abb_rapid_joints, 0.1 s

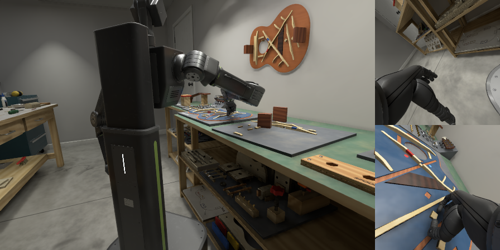R joints 53 45 -58 94 40 -67 43, 603 -226 806, 0 -1 -100, 100 3 0, 12, tips 15 22 90, 15 55 92, 6 37 55, -8 36 48, -18 35 43. L joints 8 43 -112 78 135 69 -31, 128 289 436, 6 5 -100, -98 -21 -7, 81, tips 13 10 103, 18 -89 104, 3 -90 105, -11 -90 102, -24 -88 86. Torso joints 641. Base. Camera -663 -513 1035, 88 42 -22, 42 -91 -5
T_ROB_R: MoveAbsJ [52.9,44.9,-58.2,93.6,40.4,-66.5,42.8], vmax, fine, tool0;
T_ROB_R: g_MoveTo 11.6;
T_ROB_R: Set_thumb [14.9,22.1,90.2];
T_ROB_R: Set_index [15.1,55.2,91.6];
T_ROB_R: Set_middle [5.6,37.4,54.6];
T_ROB_R: Set_ring [-8.1,35.5,47.8];
T_ROB_R: Set_little [-18.2,34.7,43.4];
T_ROB_L: MoveAbsJ [7.6,43.2,-112.0,78.0,134.8,68.6,-31.0], vmax, fine, tool0;
T_ROB_L: g_MoveTo 80.6;
T_ROB_L: Set_thumb [12.7,10.4,103.3];
T_ROB_L: Set_index [17.7,-89.1,104.2];
T_ROB_L: Set_middle [3.4,-89.6,105.2];
T_ROB_L: Set_ring [-10.5,-90.1,102.1];
T_ROB_L: Set_little [-23.7,-87.9,85.7];
Set_torso [640.7];
Set_base [0.0,0.0,0.0];

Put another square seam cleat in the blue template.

T_ROB_R: MoveAbsJ [52.0,50.8,-55.8,98.8,41.9,-69.2,45.5], vmax, fine, tool0;
T_ROB_R: g_MoveTo 11.5;
T_ROB_R: Set_index [14.8,56.1,91.3];
T_ROB_R: Set_middle [5.6,36.9,58.1];
T_ROB_R: Set_ring [-8.1,35.0,50.3];
T_ROB_R: Set_little [-17.8,34.3,43.8];
T_ROB_L: MoveAbsJ [7.6,43.2,-112.0,78.1,134.8,68.7,-31.1], vmax, fine, tool0;
Set_base [0.1,0.1,0.0];
